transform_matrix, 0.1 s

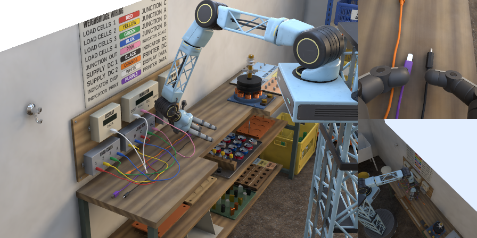R 496 -490 830, -42 -53 -73, -86 49 14, 20, tips 0 -23 158, 30 123 158, 0 20 160, -30 123 159. Base. Camera 537 1766 2041, 1 -89 -45, -100 -1 1
matrix: -0.282 -0.863 -0.419 0.496 -0.693 0.486 -0.533 -0.490 0.664 0.140 -0.735 0.830; gripper: 0.020; thumb: 0.000 -0.023 0.158; index: 0.030 0.123 0.158; middle: 0.000 0.020 0.160; ring: -0.030 0.123 0.159
base: 0.000 0.000 0.000

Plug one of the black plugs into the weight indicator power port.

matrix: -0.323 -0.838 -0.440 0.506 -0.677 0.529 -0.511 -0.493 0.661 0.133 -0.739 0.821; gripper: 0.021; thumb: 0.000 -0.023 0.157; index: 0.030 0.125 0.157; middle: 0.000 0.021 0.160; ring: -0.030 0.125 0.157
